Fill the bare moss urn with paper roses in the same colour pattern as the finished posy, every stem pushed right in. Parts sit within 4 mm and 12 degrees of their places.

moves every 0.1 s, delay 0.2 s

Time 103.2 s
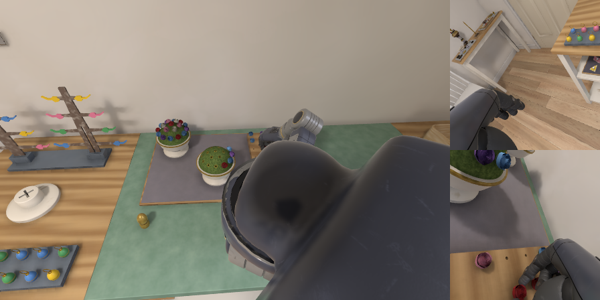C544 R544644403512599513426500568009t515529625i516562625m506544571r490540564l478540558e534624317 L361584183500600500586500450096t515512623i521394624m504394625r487393622l472396602e424586132 E440543

R499471501496504501500
R497469503492506501500e509483520
R493469505487508501500
R487473507485510502500
R481477509485511502500
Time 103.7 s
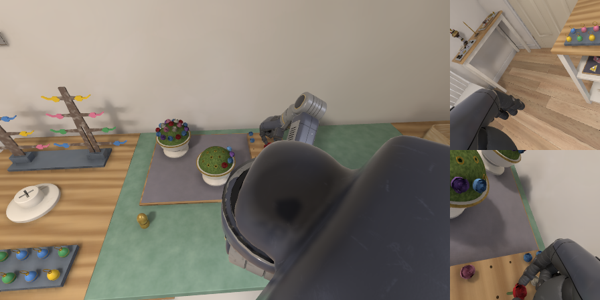C544 R543631403511599506430504571008t515530624i516561625m506544570r490541563l479540557e536619324 L361584183500600500586500450096t515512623i521394624m504394625r487393622l472396602e424586133 E440543

R478480510484511502500
R476483510484511502500
R474487509485511502500
R472491508485511502500
R472493507485511502500
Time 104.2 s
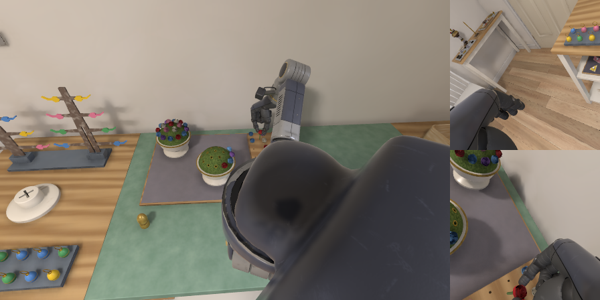C544 R533619407506597475445524580007t515530624i516561625m506544570r490541563l479540557e535605339 L361584183500600500586500450096t515512623i521394624m504394625r487393622l472396602e424586132 E440543

R471496506485511502500
R471500503485511502500
R471504500485511502500
R473508495485511502500
R476513490485511502500
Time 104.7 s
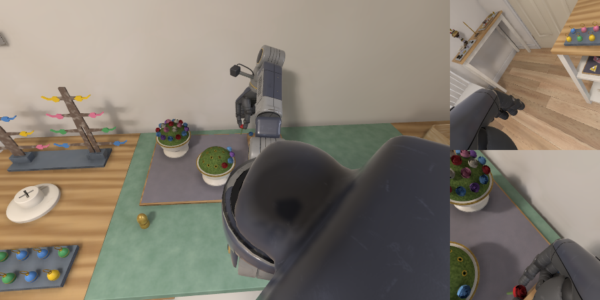C544 R517616410494585448460546579007t515531624i516561625m506544570r490541563l479540557e527593348 L361584183500600500586500450096t515512623i521394624m504394625r487393622l472396602e425586132 E440543

R482514488488509502500
R488514486491506502500
R494510488495504501500
hold
hold
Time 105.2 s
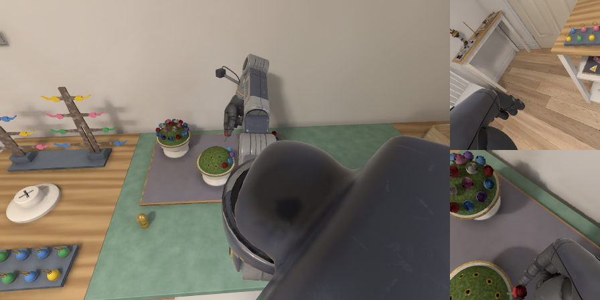C544 R505621405482571432471563572007t515531624i516561625m506544570r490541563l479540557e522593348 L361584183500600500586500450096t515512623i521394624m504394625r487393622l472396602e425586132 E440543

hold
R499501497
R498502494
R498503493
R497504493
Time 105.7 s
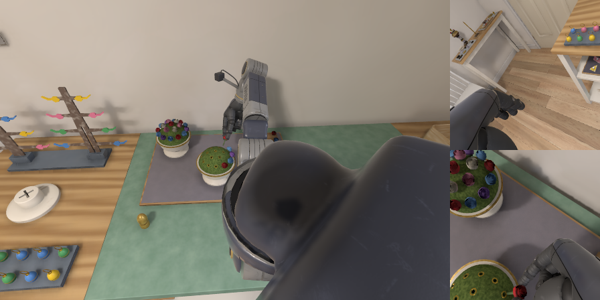C544 R503624402480569430473565571007t515531624i516561625m506544570r490541563l479540557e521595347 L361584183500600500586500450096t515512623i521394624m504394625r487393622l472396602e425586132 E440543

R496506492
R496507491
R497506492
R498504494
hold
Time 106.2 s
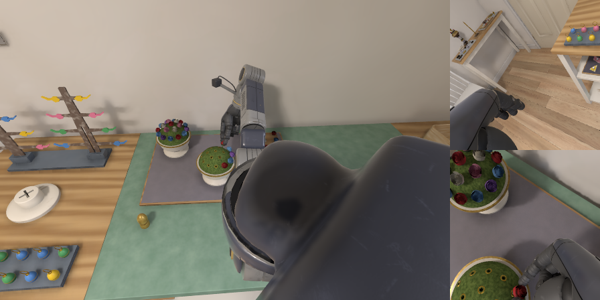C544 R501627398480569430473564571007t515531624i516561625m506544570r490541563l479540557e520601344 L361584183500600500586500450096t515512623i521394624m504394625r487393622l472396602e425586132 E440543

hold
R501500499
hold
hold
hold
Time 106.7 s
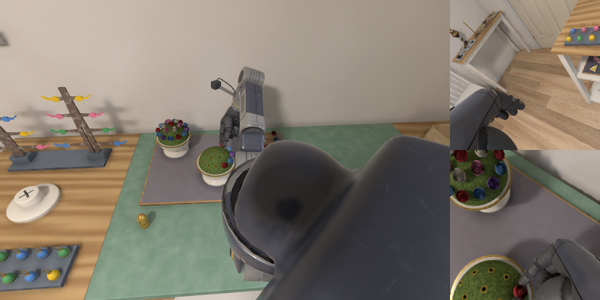C544 R501628397480569430473565571007t515531624i516561625m506544570r490541563l479540557e520602343 L361584183500600500586500450096t515512623i521394624m504394625r487393622l472396602e425586132 E440543

Rt500501500i500499500
Rt500501500i500500501
Rt500498500i500502500
Rt500497500i500503500
Rt500496500i500503499
Ri500503500
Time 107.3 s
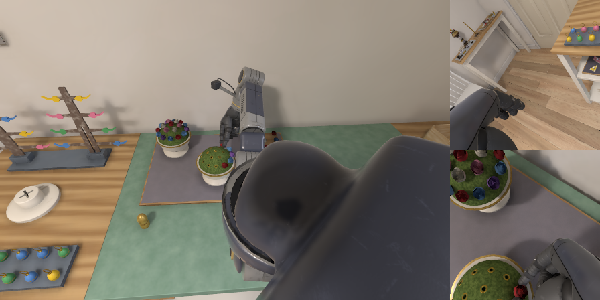C544 R501628397480569430473565571008t515530624i516562625m506544570r490541563l479540557e520602343 L361584183500600500586500450096t515512623i521394624m504394625r487393622l472396602e425586132 E440543

Ri499503500m500500502r500500502l500500501
Rl500500502
R502498501i499502500m500500502r500500502
R503495504m500500502r500500502
R506490509501500500500l500500501
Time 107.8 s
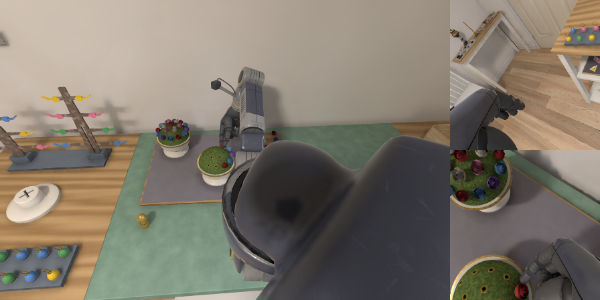C544 R501628398480569430473565571013t515527624i515566625m506544572r490541564l479540558e520602343 L361584183500600500586500450096t515512623i521394624m504394625r487393622l472396602e425586132 E440543

R508486514502499499500r500499501
R513483514506496497500t500498500i500502500m500500501
R518480510511493496500
R523481502514492495500
R526485492515491494500
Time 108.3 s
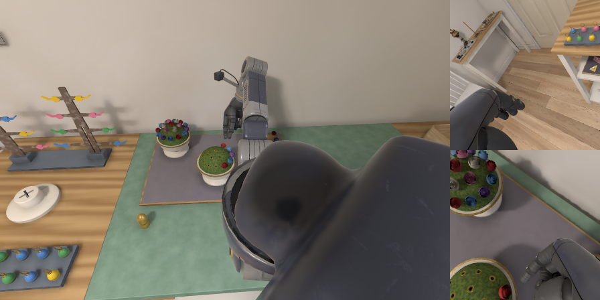C544 R505623403483572432472562573014t515526624i515567625m506544574r490540566l478539559e521596347 L361584183500600500586500450096t515512623i521394624m504394625r487393622l472396602e425586132 E440543

R528491484515491493500e524521484
R527495480514491493500e533522479
R525499477514490494500e529523476
R523501475514490494500e520525474
R522502474514491494500
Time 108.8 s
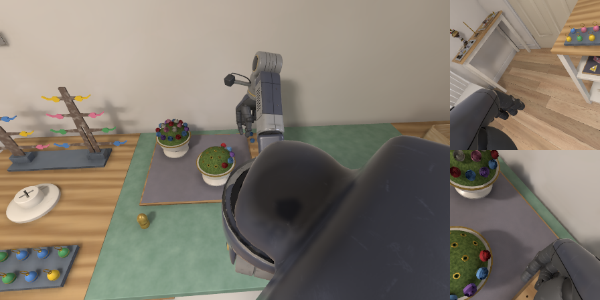C544 R520617398504590456464543583017t515525624i515569625m506544574r490540566l478539559e532603341 L361584183500600500586500450096t515512623i521394624m504394625r487393622l472396602e425586132 E440543

R522504474514491494500
R522507474514491494500
R521509474514491494500
R520511474514491494500
R519513474514490494500
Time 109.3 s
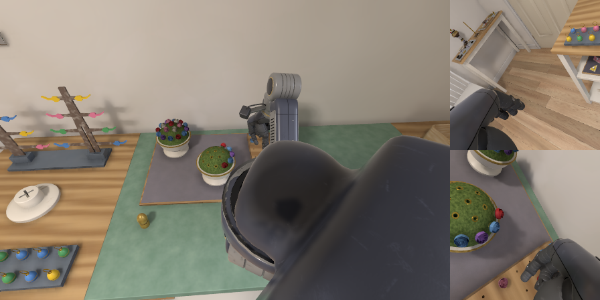C544 R533620386520597484453524585017t515525624i515569625m506544574r490540566l478539559e539618324 L361584183500600500586500450096t515512623i521394624m504394625r487393622l472396602e424586132 E440543

R518516475514490493500e482524455
R517519477514491493500e470523454
R515522479514491494500e463519453
R512526482514491494500e462514451
R509527486512492494500e466508455
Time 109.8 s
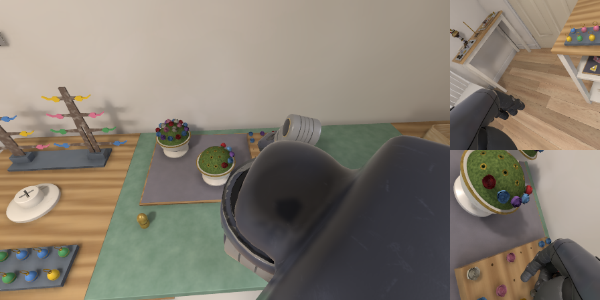C543 R542628374532593515441508580017t515525624i515569625m506544574r490540566l478539559e531631300 L361584183500600500586500450096t515512623i521394624m504394625r487393622l472396602e424586133 E440543

R506524492509495495500
R503517497505497497500
hold
R501502500
hold
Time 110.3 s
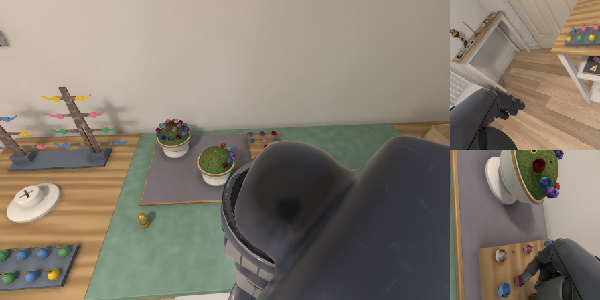C543 R546639370537587533433500574017t515525624i515569625m506544574r490540566l478539559e516635280 L361584184500600500586500450096t515512623i521394624m504394625r487393622l472396602e424586133 E440543

hold
R501507500
R500514500
R500515500
R501511500
R501507500
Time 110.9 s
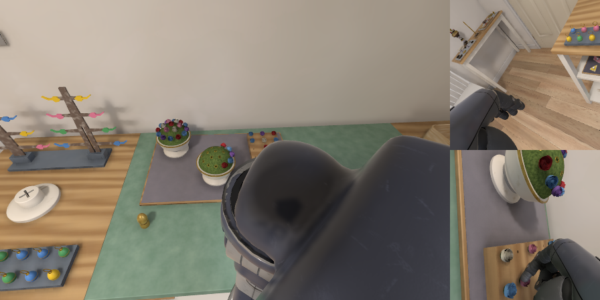C543 R545642370537587533433500574017t515525624i515569625m506544574r490540566l478539559e515635278 L361584183500600500586500450096t515512623i521394624m504394625r487393622l472396602e424586133 E440543

hold
hold
Rt501505500i500497500
Ri500496500
Rt500505500
Rt500504500i500496500
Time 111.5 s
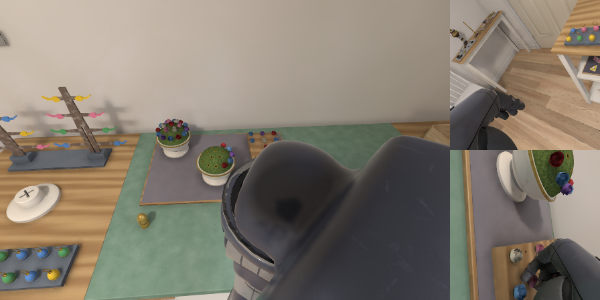C543 R545646370537587533433500574016t515525624i515569625m506544574r490540566l478539559e514635277 L361584183500600500586500450096t515512623i521394624m504394625r487393622l472396602e424586133 E440543

Ri500496500
Rt500502499i500498499m500500499
R501499500m500500498r500501498l501500499
R501496500t500503499i500497499m500500497l501500498
R501491500r500500498
